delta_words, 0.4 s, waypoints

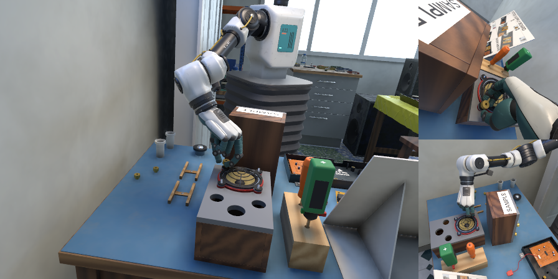R 60 317 671, -1 100 1, 87 1 -50, 15, tips 14 33 123, 24 66 125, 6 61 123, -9 41 57, -22 40 52. Base. Camera 456, 2 36 93, 100 -7 0

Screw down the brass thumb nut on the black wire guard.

R right 1 near 1 ccw 20 close 1t500500500i500498500m500500500r499499501l501500500 B500500500
